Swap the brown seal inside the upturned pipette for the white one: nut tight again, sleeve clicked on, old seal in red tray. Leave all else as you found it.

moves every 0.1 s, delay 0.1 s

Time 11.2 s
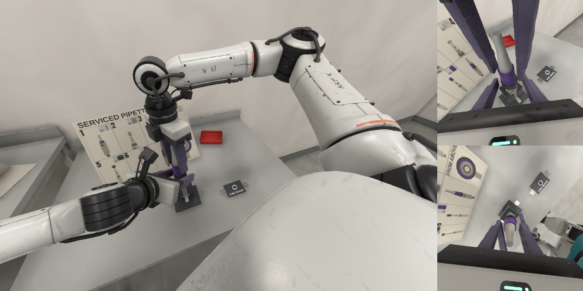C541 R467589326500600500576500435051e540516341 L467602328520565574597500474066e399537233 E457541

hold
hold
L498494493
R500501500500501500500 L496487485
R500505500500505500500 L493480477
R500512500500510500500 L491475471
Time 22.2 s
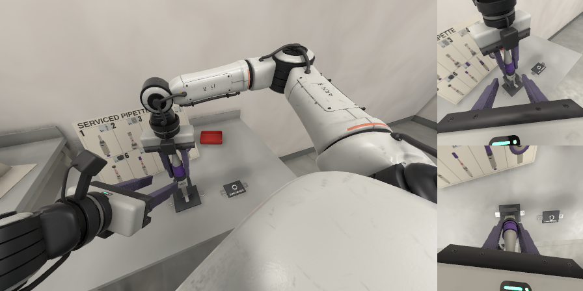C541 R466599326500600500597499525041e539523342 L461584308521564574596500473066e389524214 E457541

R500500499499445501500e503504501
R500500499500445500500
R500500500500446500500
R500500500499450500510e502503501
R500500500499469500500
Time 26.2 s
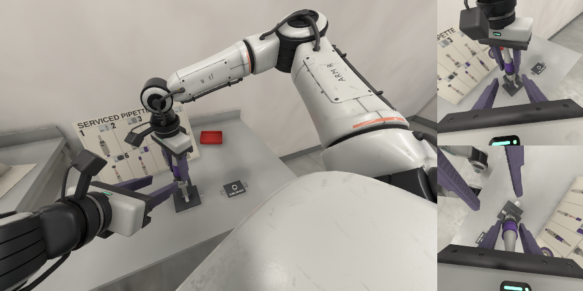C541 R466599326500600500424500565051e537510338 L461584308521564574596500473066e389524214 E457541

hold
R500500500500500500460
R500500500500500500490
R500500500500500500490
R500500500500500500490
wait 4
R500500500500477500500e500501500
R500500500500453500500
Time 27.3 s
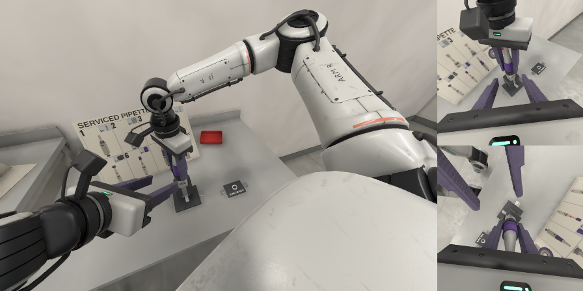C541 R466599326500600500424500565041e537510338 L461584308521564574596500473066e389524214 E457541

R500500500500446500500
R500500500500446500500
R500500500500446500500e501507503
R500500501500446500500
R500500500500445500500
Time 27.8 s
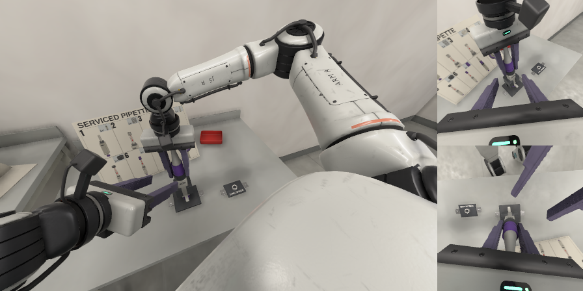C541 R467599326500600500403500474041e538514339 L461584308521564574596500473066e389524214 E457541

R499500500500445500500e501506502
R499500500500446500500
R499500500500446501500
R499500500500445501500e502503501
R499500500500445501500
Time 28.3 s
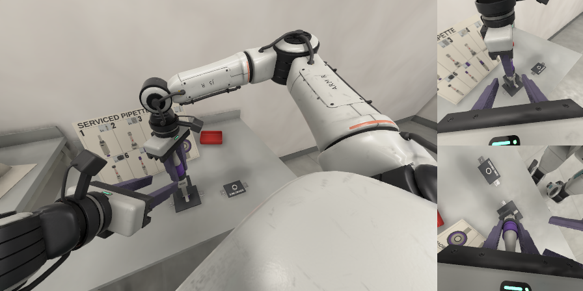C541 R467599326501600500474500404041e539518341 L461584308521564574596500473066e389524214 E457541

R499500500500446500500
R499500500500446500500
R499500500499445501500
R499500500499445501500e502503501
R499500499500446501500
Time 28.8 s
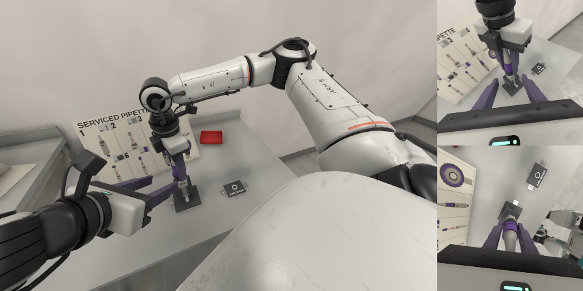C541 R467599326501600500570500429041e539521342 L461584308521564574596500473066e389524214 E457541

R499500499500446501500
R499500499500445501500
R499500500499445500500
R499500500499445500500e501504501
R500500499500446501500
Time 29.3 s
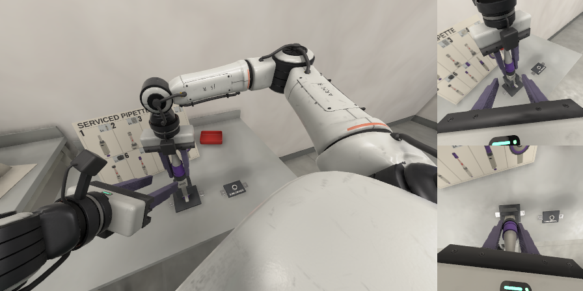C541 R466599326501600500597499525041e539523342 L461584308521564574596500473066e389524214 E457541

R500500499500446501500
R500500499499445500500e502504501
R500500499499445500500
R500500499500450500510
R500500499500469500509
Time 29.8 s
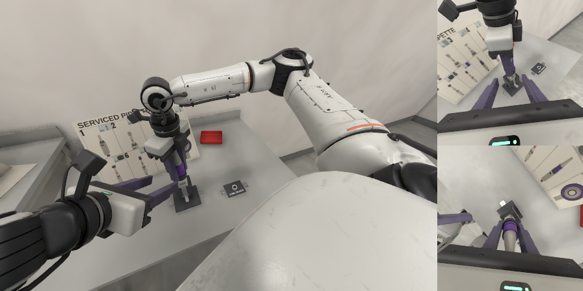C541 R466599326500600500526500596041e540525343 L461584308521564574596500473066e389524214 E457541

R500500500499489500500
hold
R500500500500504500500
R500500500500524500500e500495499
R500500500500544500500
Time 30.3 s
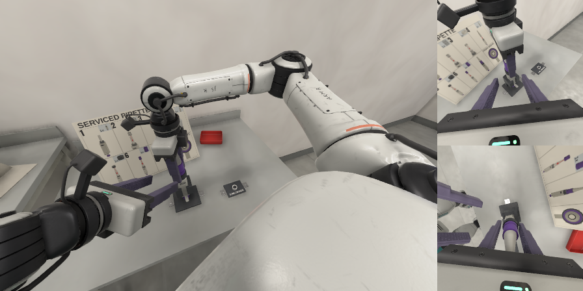C541 R466599326500600500501500600050e540526343 L461584308521564574596500473066e389524214 E457541

R500500500500553500500
R500500500500554500500e499495499
R500500500500554500500
R500500500500555500500
R500500500500555500500
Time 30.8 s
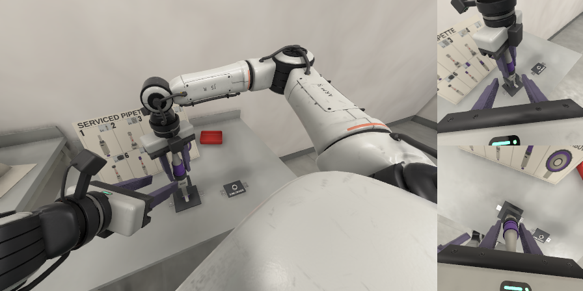C541 R466599326500600500582500557050e539524342 L461584308521564574596500473066e389524214 E457541

R500500500500554500500e500494499
R500500500500554500500
R500500500500554500500
R500500500500555500500e499493498
R500500500500555500500
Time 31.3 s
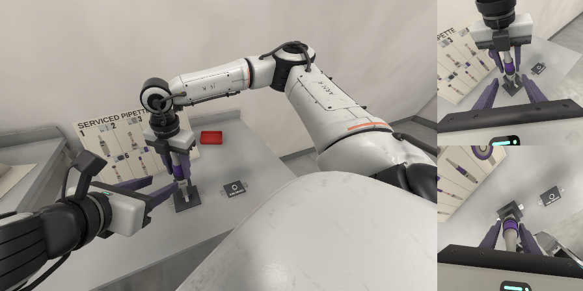C541 R466599326500600500591500458050e539522342 L461584308521564574596500473066e389524214 E457541

R500500500500554501500
R500500500500554500500
R500500500500554500500e499493498
R500500500500554500500
R500500500500554500500
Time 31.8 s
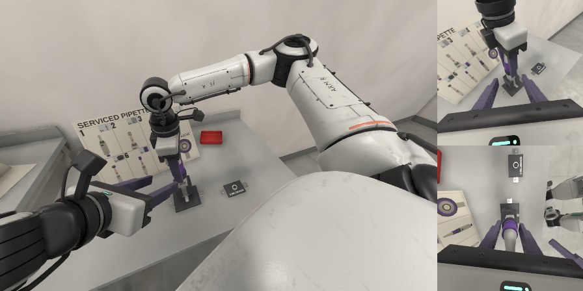C541 R466599326500600500509500400050e539518341 L461584308521564574596500473066e389524214 E457541

R500500500500555500500
R500501500500555500500e500493498
R500500500500554500500
R500500500500554500500
R500500500500554500500e498492497
